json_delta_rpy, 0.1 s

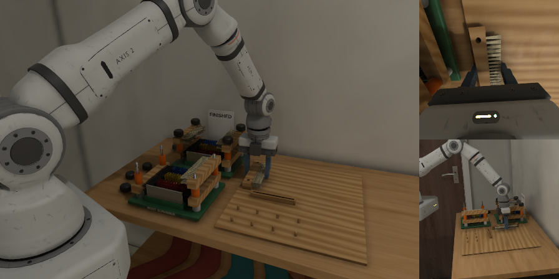R 675 -4 26, 1 0 -100, 38 -92 0, 51. Camera -41 -498 491, 66 65 -38, 69 -72 -2

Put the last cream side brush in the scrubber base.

{"arm": {"position": {"x": 0.1, "y": 0.2, "z": 5.3}, "grip": 0.37}}
